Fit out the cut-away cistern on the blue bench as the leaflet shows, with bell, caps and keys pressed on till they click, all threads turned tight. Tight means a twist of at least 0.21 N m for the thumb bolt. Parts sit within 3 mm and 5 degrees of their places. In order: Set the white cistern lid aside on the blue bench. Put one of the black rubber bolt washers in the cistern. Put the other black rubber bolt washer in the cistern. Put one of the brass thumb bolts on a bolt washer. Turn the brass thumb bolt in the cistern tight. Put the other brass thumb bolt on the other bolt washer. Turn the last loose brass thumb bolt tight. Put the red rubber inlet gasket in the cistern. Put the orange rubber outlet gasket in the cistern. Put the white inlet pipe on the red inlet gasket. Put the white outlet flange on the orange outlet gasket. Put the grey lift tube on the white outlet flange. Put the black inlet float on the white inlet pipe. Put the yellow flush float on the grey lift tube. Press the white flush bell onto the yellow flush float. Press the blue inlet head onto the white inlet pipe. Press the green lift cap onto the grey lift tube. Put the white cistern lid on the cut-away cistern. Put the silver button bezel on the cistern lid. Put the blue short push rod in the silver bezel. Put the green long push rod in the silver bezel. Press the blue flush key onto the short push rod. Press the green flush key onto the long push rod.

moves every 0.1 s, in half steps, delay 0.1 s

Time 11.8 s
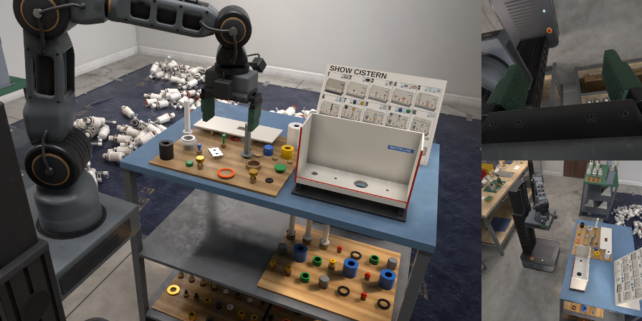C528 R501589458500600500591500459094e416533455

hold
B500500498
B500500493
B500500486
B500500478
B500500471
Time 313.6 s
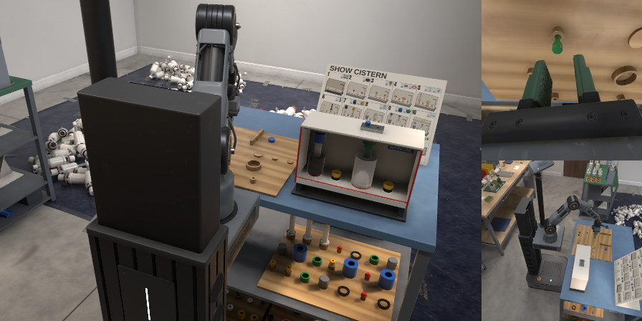C528 R492653588500600499599500485031e489551520

R497510503
hold
hold
R502514501
R502526501
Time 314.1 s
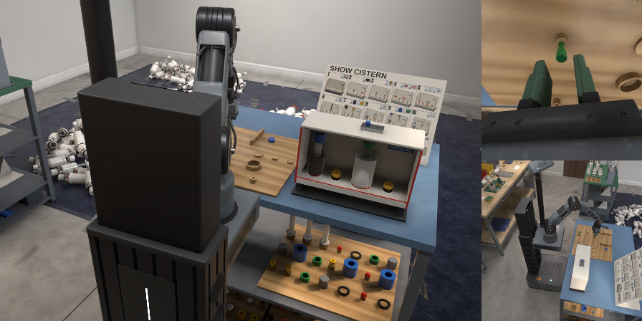C528 R492656588500600500599500485031e489553522

R502532501
R500528500
R500518500
hold
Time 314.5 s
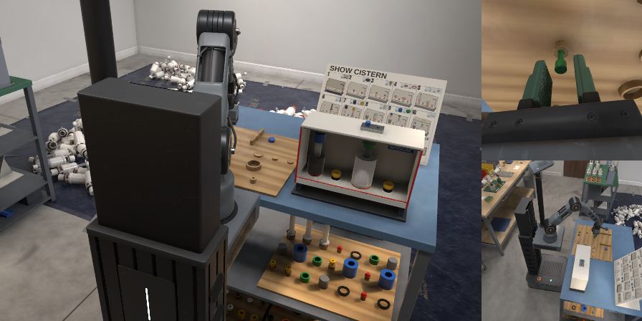C528 R492661588500600500599500485031e489555525

hold
R500500500500500500476
hold
hold
hold
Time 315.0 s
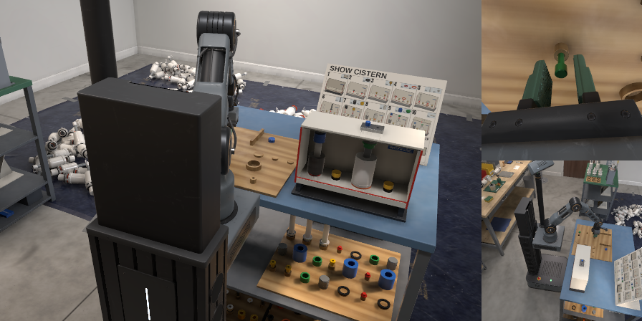C528 R492662589500600500599500485031e489556525

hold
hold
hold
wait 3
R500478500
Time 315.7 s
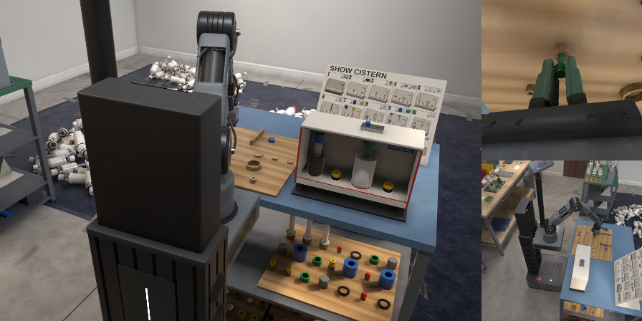C528 R492662589500600500599500485013e489556525

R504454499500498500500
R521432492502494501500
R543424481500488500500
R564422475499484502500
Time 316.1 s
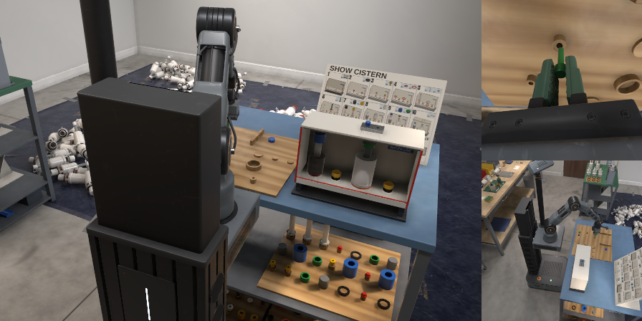C528 R493654588500600500599500487014e489552521

R573426471500480500500
R576430470500480500500
R578430469498478499500
R578430469498478499500
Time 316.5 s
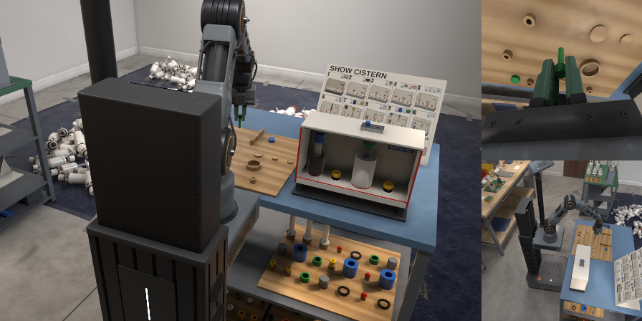C528 R508638582499600501600501500013e494545510

R580430469498478499500
R578430469500480500500
R577430471501480498500
R577428471501478498500
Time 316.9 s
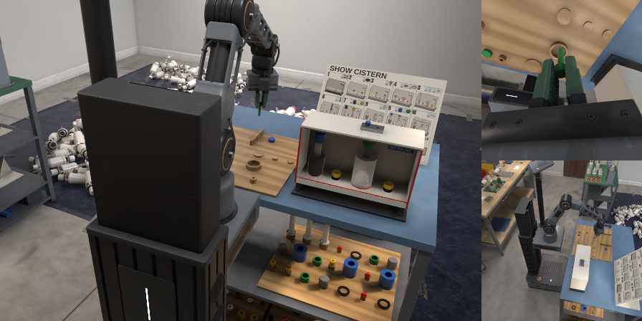C528 R524624576499600500599501515013e498541502

R577430471498478499500
R578432469498480499500
R579434467500480500500
R578438462500478500500
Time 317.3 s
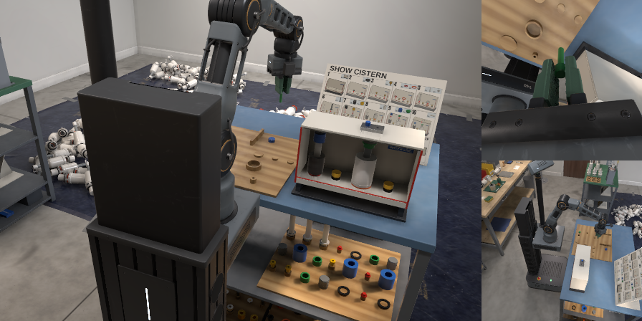C528 R540609570499600500595501531013e501539497

R580444455500478500500
R581456445501476498500
R579470436501472498500
R579482430498470499500
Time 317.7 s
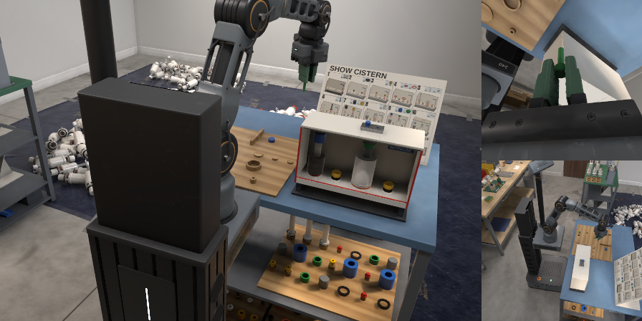C528 R557597560499600501589500546013e505539493

R576492425498472499500
R576498420500472500500
R574500420500472500500
R576502420500472500500
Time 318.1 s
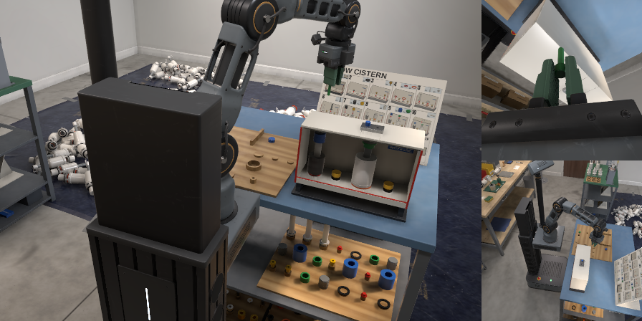C528 R573594545499600501577500563013e509539489

R575502422498472499500
R573500421499472498500
R574502420501472498500
R568510426500474500500
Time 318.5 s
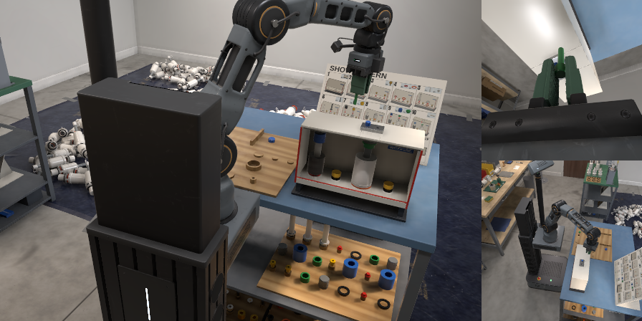C528 R589595528499600500563500578013e516540486

R559522436500476500500
R537534461
R518538482499494498500
R503528497498498499500
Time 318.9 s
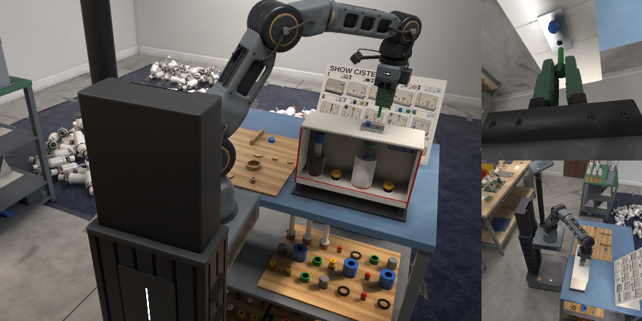C528 R601599515499600501550500587013e522543484

hold
hold
hold
hold
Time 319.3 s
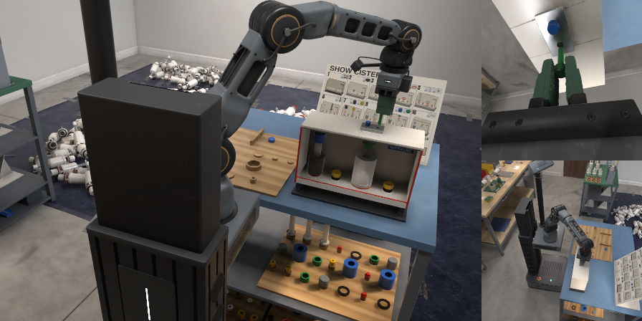C528 R602602514499600500549500587013e523543484

hold
R500504500
R500508500
R500512500
R500512500
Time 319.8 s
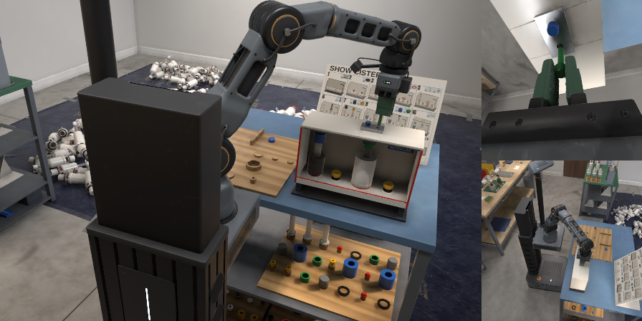C528 R602603514500600500549500587013e523543484

R500512500
R500510500
R500510500
R500512500
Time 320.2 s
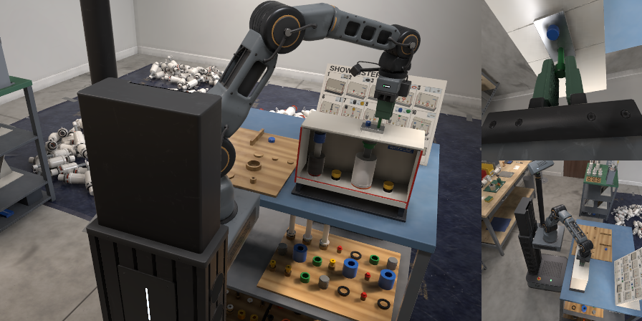C528 R602606514499600500549500587013e523544484

R500512500
R500512500
R500510500
R500512500
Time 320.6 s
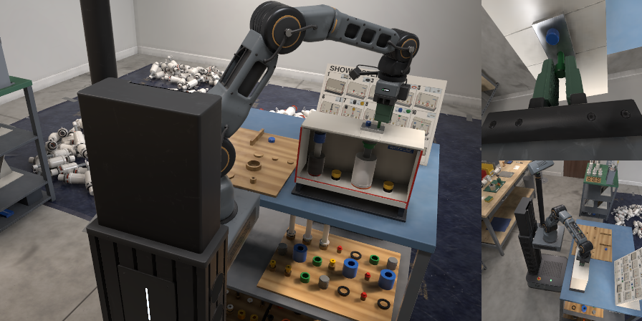C528 R602608514499600500549500587013e524544484

R500512500
R500512500
R500510500
R500510500
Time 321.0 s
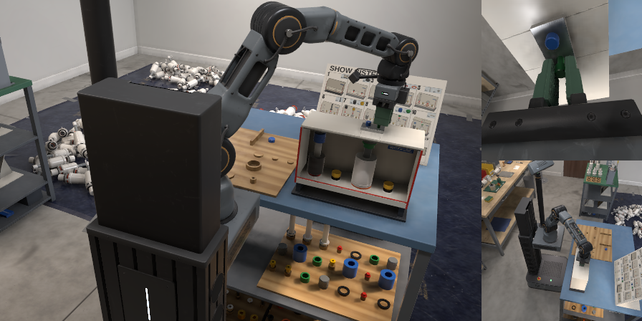C528 R602610514500600500549500587013e524544484

R500512500
R500512500
R500510500
R500508500
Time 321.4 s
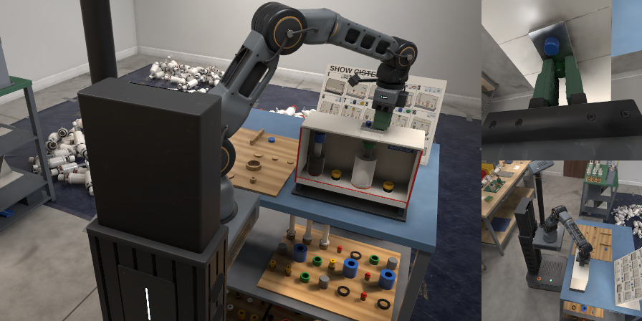C528 R602613514499600500549500587013e524544484

hold
R500502500
hold
hold
R500502500500500500510
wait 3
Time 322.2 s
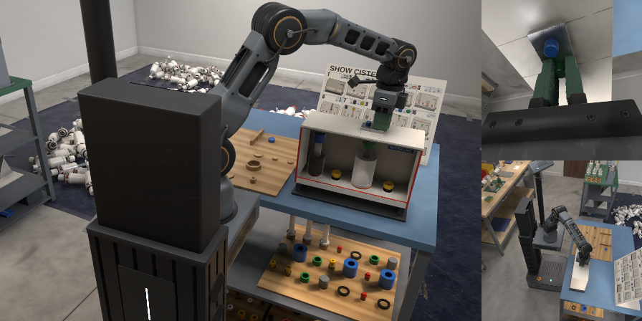C528 R602614514500600500549500587013e524544484

hold
hold
R500490500
R500470500
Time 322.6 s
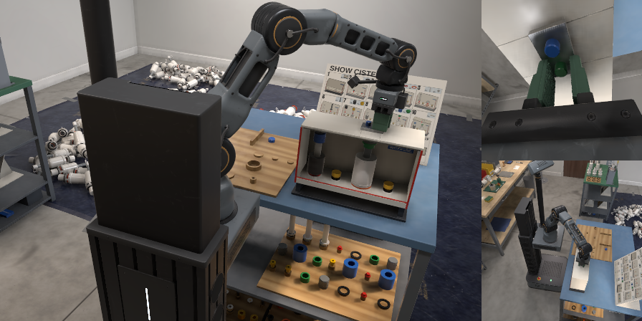C528 R601614514500600500549500587023e524544484

R484458512
R456466535
R432480555500498500500
R420492566
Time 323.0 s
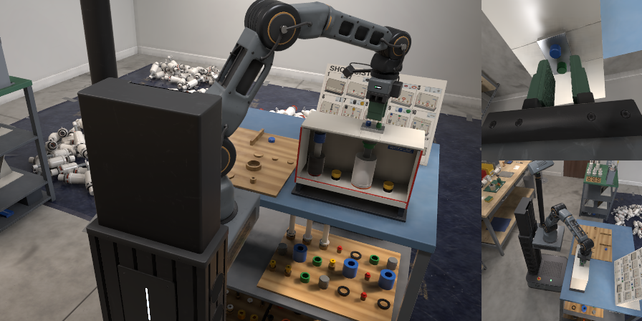C528 R596607519500600500549500587023e521542484

R418498567500498500500
R417500569
R417500569
R415502571500498500500
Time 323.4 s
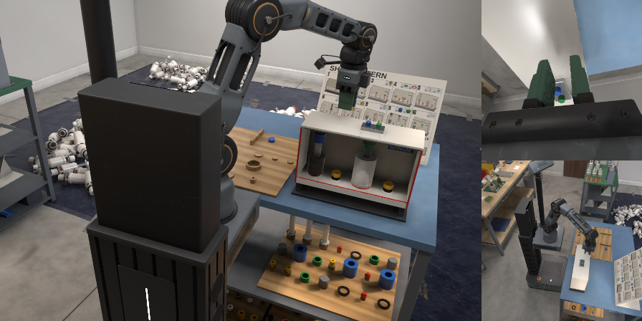C528 R578606533500600500548500588023e511538486

R418508572500498500518
R426518574
R436530577502498501500
R443544579
